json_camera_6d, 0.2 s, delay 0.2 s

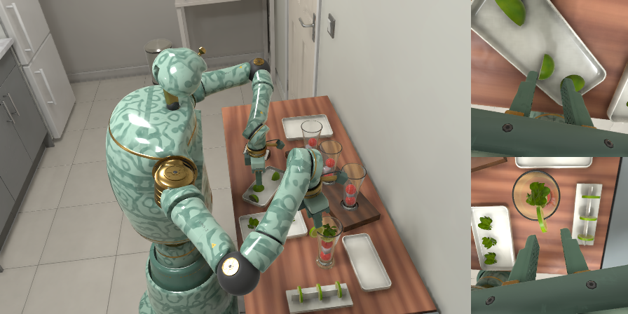R 212 165 1101, 24 70 67, 34 58 -74, 29. L 84 77 1496, 8 77 63, 2 63 -78, 32. Base. Camera 1083, -8 -77 -64
{"right": {"position": [0.212, 0.165, 1.101], "rotation": [0.908, -0.407, 0.097, 0.340, 0.583, -0.738], "gripper": 0.029}, "left": {"position": [0.084, 0.077, 1.496], "rotation": [0.997, -0.075, -0.037, 0.019, 0.631, -0.776], "gripper": 0.032}, "base": [0.000, 0.000, 0.000]}

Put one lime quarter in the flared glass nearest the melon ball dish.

{"right": {"position": [0.212, 0.165, 1.101], "rotation": [0.909, -0.406, 0.097, 0.340, 0.583, -0.738], "gripper": 0.029}, "left": {"position": [0.087, 0.111, 1.526], "rotation": [0.997, -0.067, -0.047, 0.006, 0.631, -0.776], "gripper": 0.032}, "base": [0.000, 0.000, 0.000]}
